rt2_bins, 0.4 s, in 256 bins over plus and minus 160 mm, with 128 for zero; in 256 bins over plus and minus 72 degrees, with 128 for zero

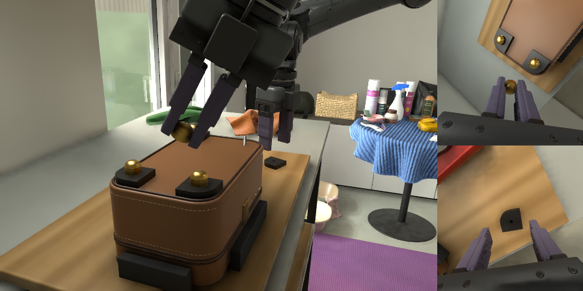R 386 -167 77, 1 0 -100, -51 -86 0, 61. L 449 258 222, 47 1 -88, -87 -18 -46, 19. Base. Camera 342 583 319, 21 -92 -33, -97 -22 0

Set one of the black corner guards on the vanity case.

0 127 128 128 128 128 128 89 128 128 128 128 128 128 228 128 128 128
